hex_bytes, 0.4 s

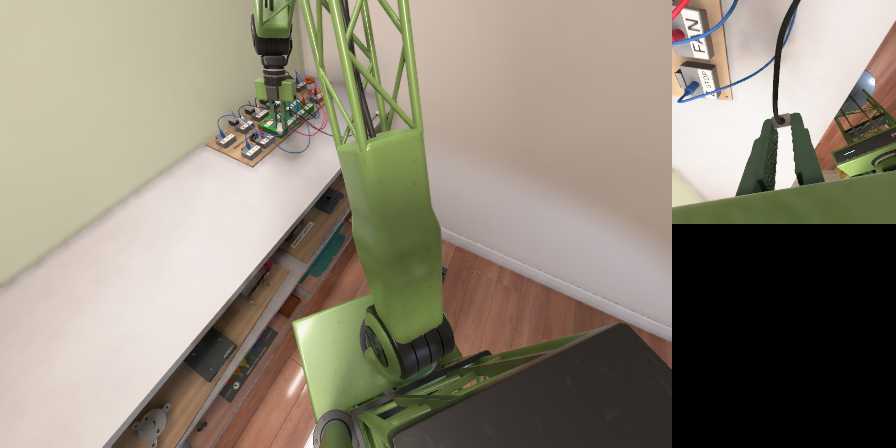R -182 485 714, -3 96 -29, 99 0 -12, 17. Base. Head -20 55. Camera 632, 0 82 57, 100 0 0

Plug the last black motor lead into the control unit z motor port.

A9965774477DA1550FFF2800800800800800
